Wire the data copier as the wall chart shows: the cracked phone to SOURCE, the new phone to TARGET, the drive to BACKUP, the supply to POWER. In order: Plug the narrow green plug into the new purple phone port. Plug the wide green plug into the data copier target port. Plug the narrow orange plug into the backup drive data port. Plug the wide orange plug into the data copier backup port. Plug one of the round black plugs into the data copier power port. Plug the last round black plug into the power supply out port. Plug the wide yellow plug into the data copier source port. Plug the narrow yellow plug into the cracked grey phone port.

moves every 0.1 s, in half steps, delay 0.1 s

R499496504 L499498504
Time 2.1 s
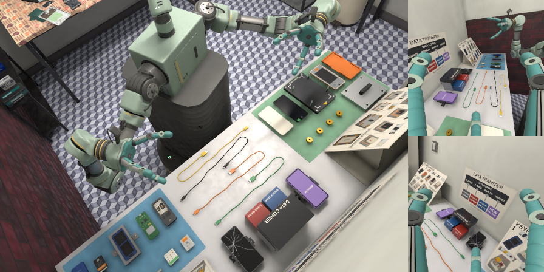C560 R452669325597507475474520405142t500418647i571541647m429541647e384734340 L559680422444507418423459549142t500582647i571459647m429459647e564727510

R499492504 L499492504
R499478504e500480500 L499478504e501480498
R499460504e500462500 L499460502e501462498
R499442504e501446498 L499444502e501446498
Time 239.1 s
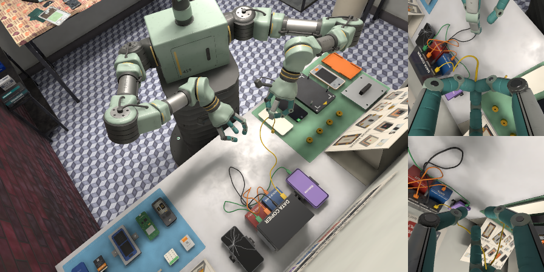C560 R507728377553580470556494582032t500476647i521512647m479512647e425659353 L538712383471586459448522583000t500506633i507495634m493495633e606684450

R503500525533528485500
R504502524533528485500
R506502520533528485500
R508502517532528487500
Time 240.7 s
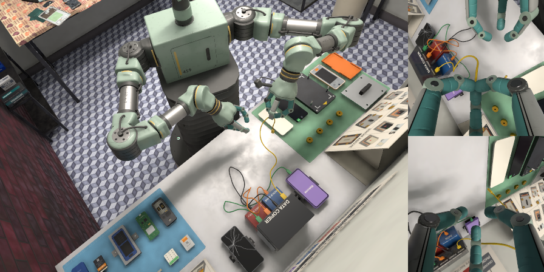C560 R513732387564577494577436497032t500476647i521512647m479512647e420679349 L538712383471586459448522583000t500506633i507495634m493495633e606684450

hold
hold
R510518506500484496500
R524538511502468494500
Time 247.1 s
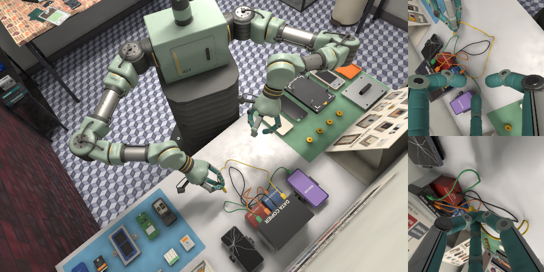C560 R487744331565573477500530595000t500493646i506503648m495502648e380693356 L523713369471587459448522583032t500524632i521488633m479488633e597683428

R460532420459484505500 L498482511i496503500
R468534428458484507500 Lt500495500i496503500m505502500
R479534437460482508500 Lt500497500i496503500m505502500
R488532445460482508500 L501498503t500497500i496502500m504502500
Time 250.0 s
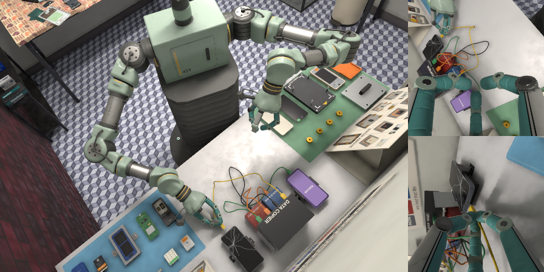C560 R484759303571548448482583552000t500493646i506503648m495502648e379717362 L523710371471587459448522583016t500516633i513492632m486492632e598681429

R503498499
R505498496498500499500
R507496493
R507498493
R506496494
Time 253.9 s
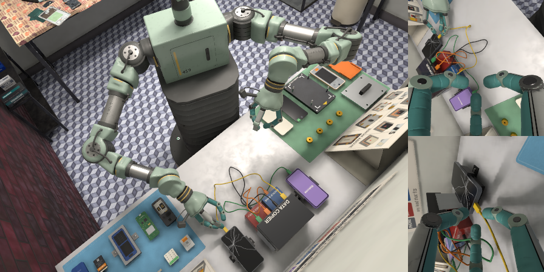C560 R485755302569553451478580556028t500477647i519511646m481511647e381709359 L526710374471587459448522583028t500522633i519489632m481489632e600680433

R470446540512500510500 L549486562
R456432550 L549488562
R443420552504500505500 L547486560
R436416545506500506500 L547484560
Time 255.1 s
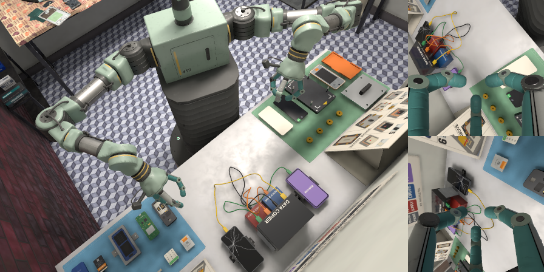C560 R453719313553578468463555575032t500476647i521512646m479512647e360674367 L545705397471586459448522583032t500524633i521488632m479488632e609680467

R467468500
R485484502505500503500
hold
hold
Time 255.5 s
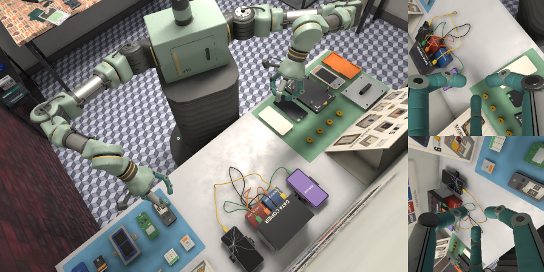C560 R445712313549583474460548578032t500476647i521512646m479512647e359670368 L545705397471587459448522583032t500524633i521488632m479488632e609680467

hold
hold
hold
hold
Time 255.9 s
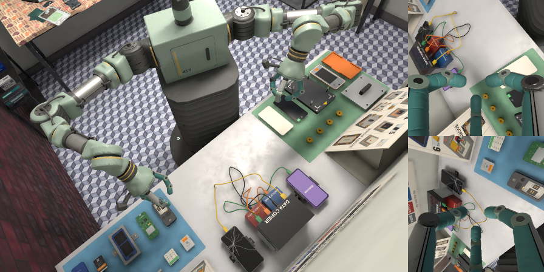C560 R445712313549584475460547579032t500476647i521512646m479512647e359670368 L545705397471587459448522583032t500524633i521488632m479488632e609680467

hold
hold
hold
hold
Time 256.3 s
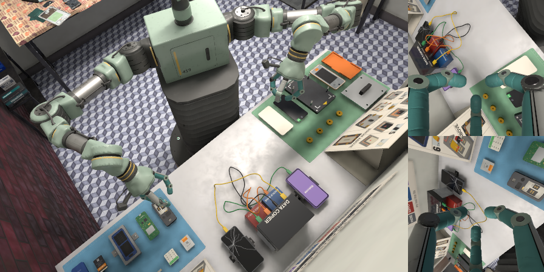C560 R445712313549584475460547579032t500476647i521512646m479512647e359670368 L545705397471587459448522583032t500524633i521488632m479488632e609680467

done
